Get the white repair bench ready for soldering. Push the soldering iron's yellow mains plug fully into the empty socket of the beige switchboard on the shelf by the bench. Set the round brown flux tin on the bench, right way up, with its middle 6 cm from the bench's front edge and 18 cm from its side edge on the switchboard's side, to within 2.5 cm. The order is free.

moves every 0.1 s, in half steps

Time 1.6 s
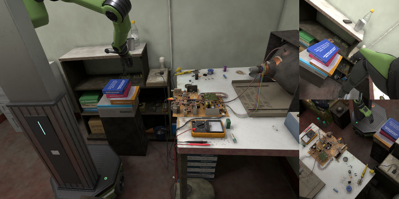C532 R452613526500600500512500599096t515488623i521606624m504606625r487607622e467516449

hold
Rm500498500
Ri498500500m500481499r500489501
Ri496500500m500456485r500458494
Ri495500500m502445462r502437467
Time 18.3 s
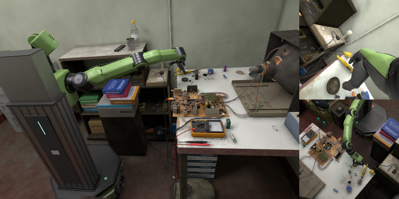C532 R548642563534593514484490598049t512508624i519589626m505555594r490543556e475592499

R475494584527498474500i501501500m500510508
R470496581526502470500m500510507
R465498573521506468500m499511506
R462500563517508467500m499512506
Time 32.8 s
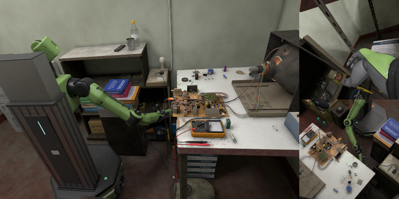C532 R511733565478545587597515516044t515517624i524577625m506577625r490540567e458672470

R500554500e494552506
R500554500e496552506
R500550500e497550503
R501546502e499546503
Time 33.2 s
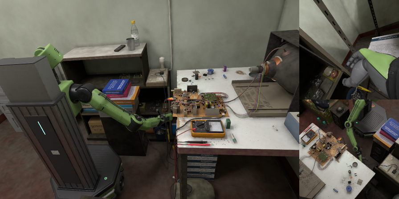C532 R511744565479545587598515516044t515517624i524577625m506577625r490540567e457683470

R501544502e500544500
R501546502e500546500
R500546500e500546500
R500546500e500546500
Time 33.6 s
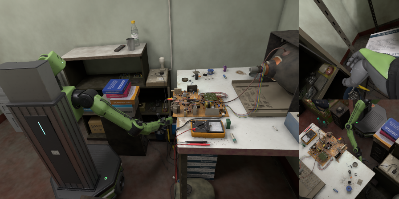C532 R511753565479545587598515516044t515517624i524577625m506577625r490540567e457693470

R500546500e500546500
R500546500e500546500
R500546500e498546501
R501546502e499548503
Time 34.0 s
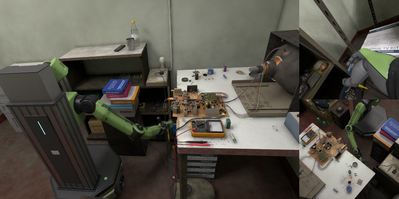C532 R511764565479545587598515516044t515517624i524577625m506577625r490540567e458703470

R501544502e500546500
R500546500e500546500
R500548500e498546501
R500550500e499548503
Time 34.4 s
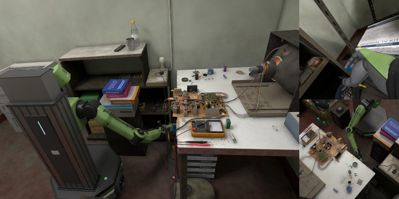C532 R511774565479545587598515516044t515517624i524577625m506577625r490540567e458713470

R500548500e499548503
R500546500e499546503
R500542500e500544500
R501544502e500544500
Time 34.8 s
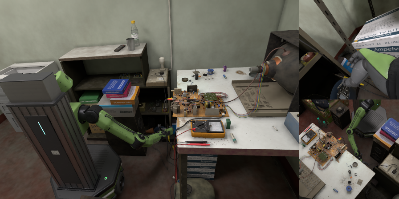C532 R511783565479545587598515516044t515517624i524577625m506577625r490540567e457723470

R502544499e500546500
R500548500e499548503
R500546500e498546501
R500548500e499548503
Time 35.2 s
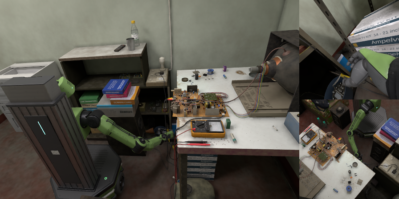C532 R511794565479545587598515516044t515517624i524577625m506577625r490540567e458733470

R502544499e500546500
R501546502e499546503
R501546502e500546500
R500548500e498548501
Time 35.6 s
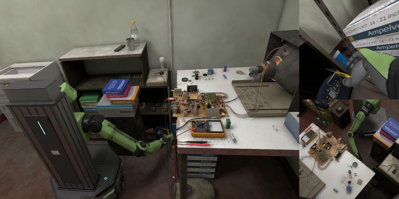C532 R511802565479545587598515516044t515517624i524577625m506577625r490540567e458743470

R500546500e500546500
R500546500e500546500
R500544500e500544500
R500540500e503540497
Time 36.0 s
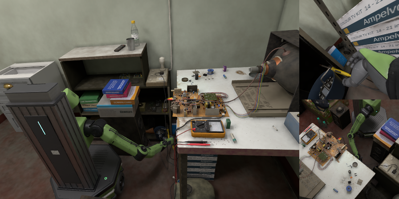C532 R511813565479545587598515516044t515517624i524577625m506577625r490540567e458752470

R500532500e505534496
R500526500e503528497
R500518500e502520499
R500512500e500512500
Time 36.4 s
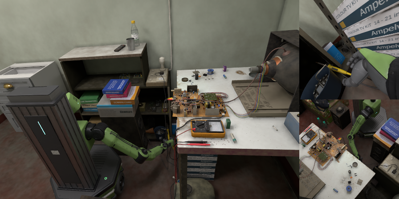C532 R511819565478545587597516516044t515517624i524577625m506577625r490540567e458758470

hold
R500502500
hold
hold
R509512514498506494500t500501500i500499500
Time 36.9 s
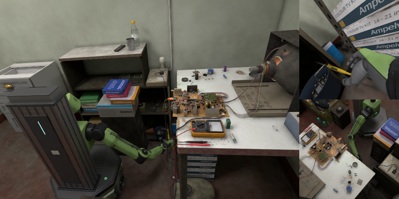C532 R511820565479545587598515516044t515517624i524577625m506577625r490540567e458759470

R518522530494512489500t501512498i499494499m500495499r500500498
R516532543492514488500t500503500i500497500m500497500r500500499
R512532549490514489500t500509499i500495500m500496500
R505532547493510492500t501520495i499489498m500490498r500500498
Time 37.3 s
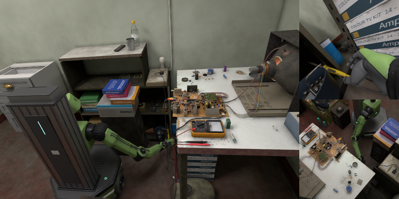C532 R515826574491551585600508506031t515526623i524571625m506572625r490540565e453766481

R500526540497506497500t500503500i500498500m500498500r500500501
R499520530499504498500t499491502i500503501m500502502
R499514521m500506502
R499512517m500505501
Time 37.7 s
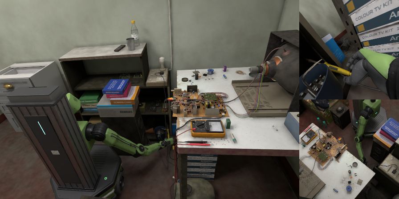C532 R515830580494552585600506504034t515523624i523571626m506572626r490540566e450769492

R497508516m500501500
R497504511
R501502504500500500500
hold
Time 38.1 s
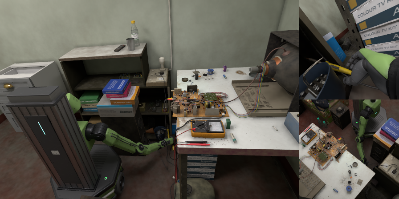C532 R514831582494552585600506503036t514521625i523572626m506572626r490540566e448769495

hold
Rt501506500i500495500m500495500
Ri500494500
Rt500506500i500494500m500494500
Rt500505500i500494500m500494500
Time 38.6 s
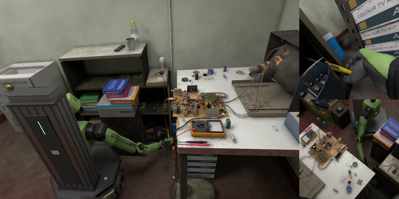C532 R514831582494552585600506503025t515527625i523566626m506568626r490540566e448769496

Rt500505500i500494500m500494500
Rt500505500i500494500m500494500
Rt500505500i500493500m500494500
Rt500500499m500499499
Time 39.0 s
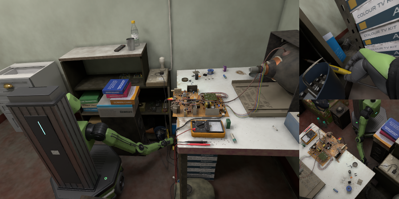C532 R515831582494552585600506503015t515531625i524560626m506562626r490540566e449769496

Rt501516495i499492497m500492496r500500498
Rt503532486i497486493m499486492r500500497
Rt506542478i496481490m499481489r500500497
Rt506540479m499481490r500500497
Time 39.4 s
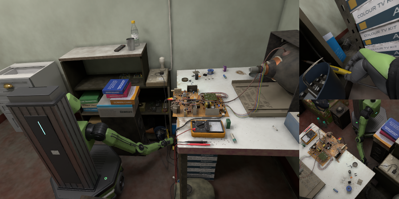C532 R514831582494552586600506503011t515533624i522558625m507561625r490540564e449769496

R500500500m498480490r500500497
Rr500500497
Rr500500497
R499502498
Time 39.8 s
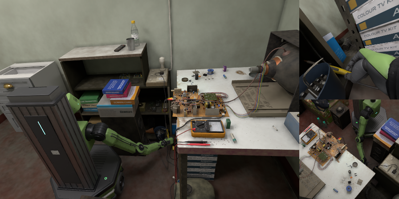C532 R515831582494551586600506503009t515534624i520557625m510560625r490540560e449769495

R503498489497504503500r500501497
R505494477492508507500t506537481i500483492
R505494463487510506500t503526487i501489495m496487493
R505484456487508504500t504523489i500487495m497490496r500501499
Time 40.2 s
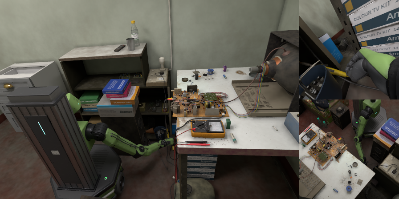C532 R515830578496555583600509499000t516546620i522553623m507552621r490541557e451768488

R500482449485508501500t499493504i501503502m499502504r500499509
R495482447484506501500t498495505i500500502m500502505
R495482447483506499500i499497501m501500503
R496484449484504497500t499501501i499497500m500499500
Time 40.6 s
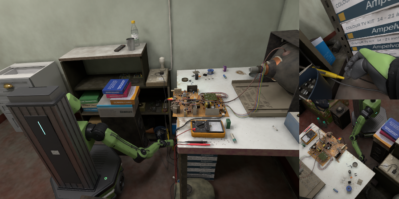C532 R515826566500565576599509492000t515542625i524553626m506552626r490540565e456763475

R496490470491502499500t502519492i497490496m499490495r500500499
Rt503529486i496486494m498486492r500500497
R499500498500500500500t502520491i498491496m499490495
R500500500t501510496i500495498m499495498r500500497
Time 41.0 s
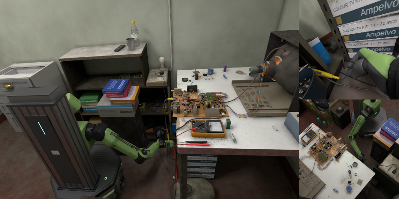C532 R515825562501568573599508491000t516545624i522552625m507549624r490540563e457760471

R500500506499498498500t501506497i500497498m499498499
R502506518499496496500t500496499i501505500m500507500r500500501
R503510528496492493500t500484500i501514501m500516501r500500503
R501514535494490489500t500478501i502519501m500517501r500500504
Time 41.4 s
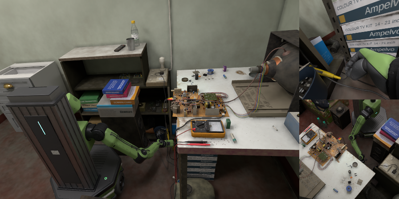C532 R515826565501569573600505494002t516540623i524557625m506556625r490540563e456763474

R498512539494488489500i500514500m500516501
R495510537495490491500m500508500
R496508533496490493500
R496506527498492492500t499500500
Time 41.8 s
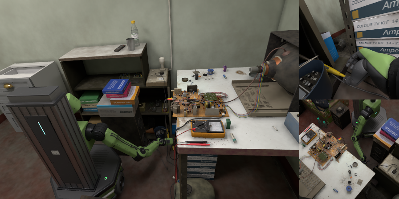C532 R514829573500571570600498501034t516522624i524571625m506571625r490540566e453767482

R497504518
R499502509499498498500
hold
hold
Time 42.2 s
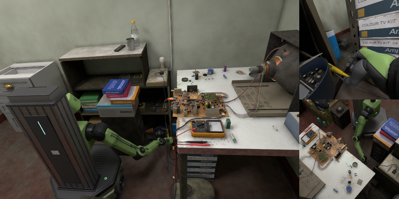C532 R514829575500572569600496504033t515523624i524571625m506571625r490540566e452767485

R505508503507498502500
R508516506516498503500
R509524508523496507500
R505524509528494508500
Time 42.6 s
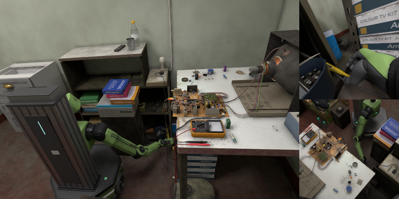C532 R515832576498567575600498505033t515523624i524571625m506571625r490540566e450768489

R501524510525496505500
R498518513518498503500
R496512514
R494508513502500499500
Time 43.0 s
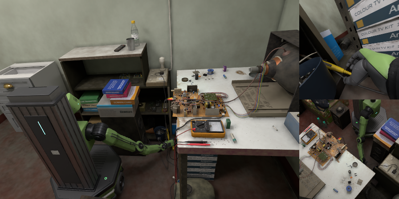C532 R515835579494554584600499507033t514523624i524570625m506571625r490540566e448768500

R492508513500500500500
Rt501500500
hold
Rt502501501i500505502
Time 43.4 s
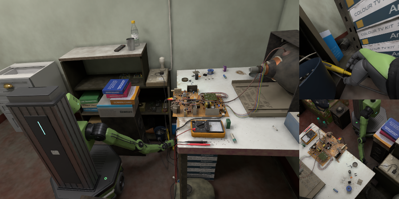C532 R516836579496553584600498506032t514522624i524567624m506571625r490540566e448768503

Ri500506502
Ri500507503
Rt502502500i500508503
Ri500509503
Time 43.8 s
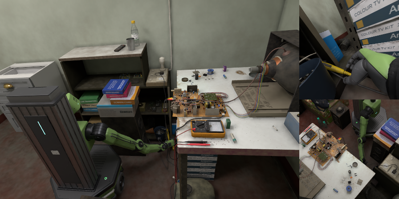C532 R516835579496553584600498506031t514522625i523566625m506571625r490540566e448768503

R485506511490500501500t503502499i500511502
R487504511481500500500i500512502
R485504505477500499500i501514502
R482502502479500499500i501515503
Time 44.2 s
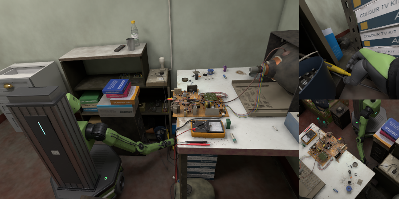C532 R516835579497563577600497506031t516523624i523567625m506571625r490540566e448769498

R482504502485500499500t501501500i502515503
Ri502514502
Rt499500500i502513501
Rt499499500i502513501
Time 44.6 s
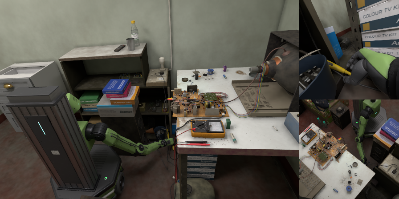C532 R515835579498567575600497506031t516524624i523570625m506571625r490540566e449769494

R492506502t498499500i502513501
R492506502t498498501
Rt499503501i501503502m500495500
R493506504t500505500i501498501
Rt500507500i500496500m500495500
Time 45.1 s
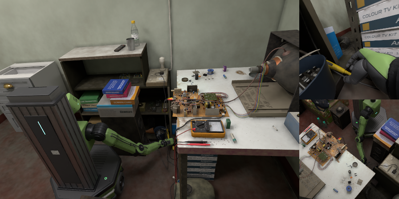C532 R516835579498567575600497505026t515526625i524568626m506567625r490540566e449769494

Rt500507500i500493500m500495500
R489506504m500495500
Rt500506500i500493500m500495500
Rt500507499i500492499m500494500
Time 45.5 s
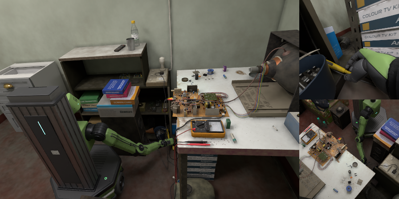C532 R516835579498567575600497505016t515531625i524563626m506562626r490540566e449769494

Rt500507499i500492499m500494500
Rt500507499i500493499m500494499
Ri500499500m500500499
Rt500506499
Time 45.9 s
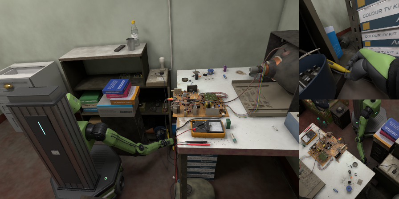C532 R515835579498567575600497506007t515536625i524558626m506558626r490540566e449769494

Rt500507499
hold
Rt500509498i499496499m500496499
Rt502524490i497487496m499488495r500500498
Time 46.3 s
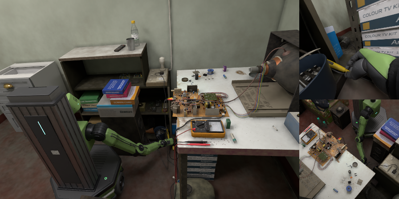C532 R515835579498567575600497506007t515537625i524559626m506559625r490540566e449769494

Rt505538480i496480492m499482491r500500497
Rt506542475i496478490m499480489
Rr500500497
Rt506540476r500500497
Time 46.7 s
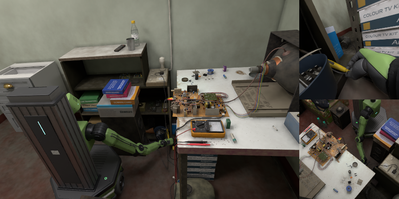C532 R515835579497566575600497506002t514540624i521557625m504557625r490540562e448769494

Ri498478490
Rr500500497
hold
hold
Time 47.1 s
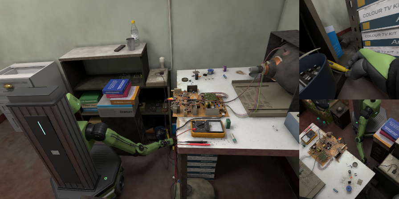C532 R515835579498567575600497506001t515540624i525557625m504556625r490540559e448769494

Rr500501498
hold
hold
Rr500501499
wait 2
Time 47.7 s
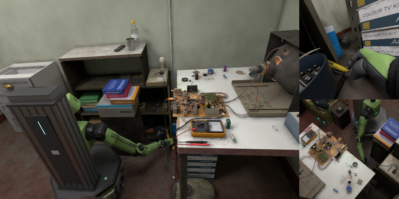C532 R515835579498566575600497506001t515540624i525557625m504556625r490542556e448769494

Rt506539478i495480491m501482490r500501499
Rt504526487i496488495m501489494r500500502
Rt501495499i500505499m502508500r500498506
Rt500480502i503514501m502516502r500499507
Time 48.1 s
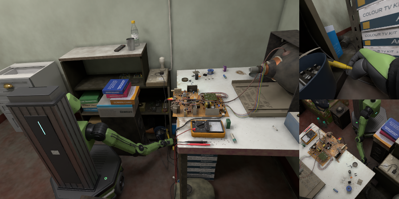C532 R514836579497567574600497506000t516547621i521554624m505553622r490542559e448769494

Rt499476503i503516502m501517503r500499506
Rt499476503i502514502m501510502r500499505
Rt500490501i502513502m500503501r500499503
R501500502t500499500i502513502
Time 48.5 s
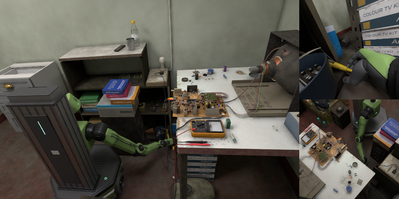C532 R514835579497567575600497506030t515522624i523564624m506568625r490540566e448769494

R500500500t500503500i502512502
R500492494t500503500i502512502
R499486490497500499500i502511502
R498478501491502497500i500502501
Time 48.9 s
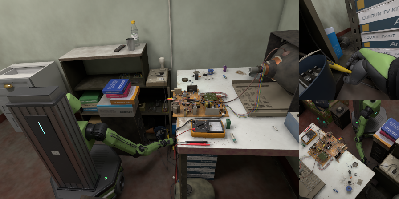C532 R515834578498567574600497506032t515525624i525576626m506568625r490540566e449769492

R496474514486504496500i499494500
R495476523484504495500i499492499
R495480523485504494500
R495482518488502496500
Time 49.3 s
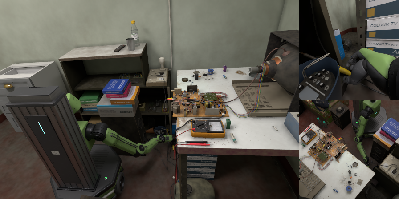C532 R514829582502575566600494503028t515525624i524569625m506568625r490540566e450768492

R497486511491502497500
R498492507
hold
hold
hold
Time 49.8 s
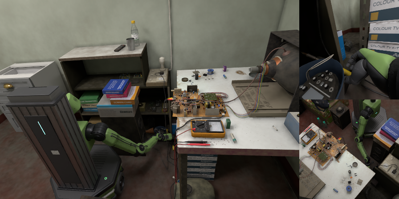C532 R514828583503577563600493503028t515525624i524569625m506568625r490540566e450768493

R503506501501492496500
R505512503503484491500
R506514504
R502512508501494497500
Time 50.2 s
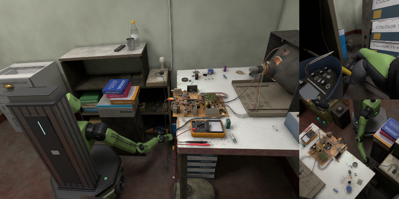C532 R514830583502576564599489510028t515525624i524569625m506568625r490540566e450768495

R501508508
R501506504
hold
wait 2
Rt500505500i499495500m500495500
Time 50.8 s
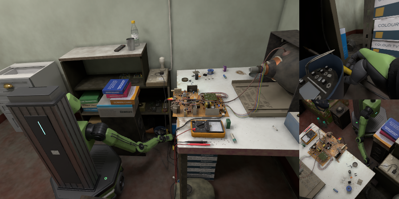C532 R515831585502576565599489511028t515525624i524569625m506568625r490540566e449768497

hold
Rt500505500i500495500m500494500
Rt500504500i500495500m500494500
Rt500504500i500495500m500494500
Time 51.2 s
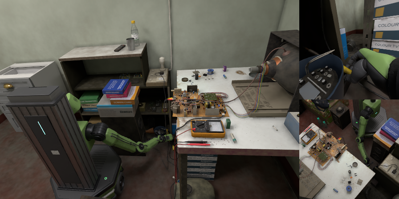C532 R515831585502576565599489511016t515530625i524563625m506561626r490540566e449768497

Rt500505500i500495500m500494500
Rt500507498i499496499m500496498
Rt502524491i498488496m499488494r500500498
Rt505538482i496480492m499481490r500500497
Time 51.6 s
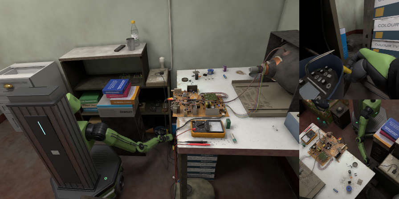C532 R515831585502576565599489511012t515532625i524560626m506558626r490540566e449768497

Rt506541478i496478490m499479488r500500497
Rt504528484i498483492m501489493r500500497
Rt504523487i500485493m502493496r500500497
R500498500500500500500t503516491i499486494m501499500r500500497
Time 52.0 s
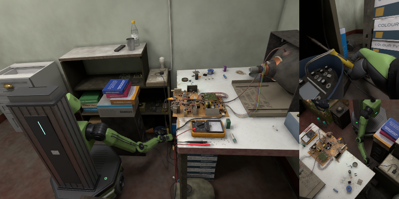C532 R515831585502576565599489511000t517552618i526553623m505542617r490540561e449768497

Rt503518490i494487494m501498500r500501497
Rt504518489i497485493m501497498
Rt502520488i497481492m499495498r500501497
R500500500t502521487
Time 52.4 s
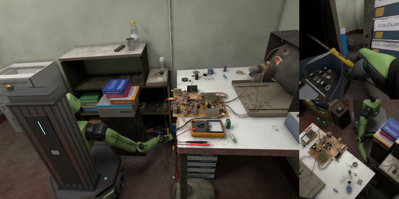C532 R515831585502576565599489511000t516553617i522555624m505542617r490542558e449768497

Ri497480491m500496499r500501498
Rt504522487
Rm500497499
Rt502494500i498501500m500500499
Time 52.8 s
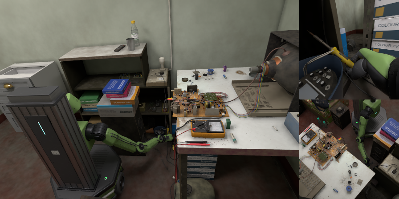C532 R515831585502576565599489511000t516553618i522556625m505541617r490543556e449768497

Rt505485500m500499499
Rt508486499i498501500r500499500
Rt503481501i499499500m500501501
Rt496485502
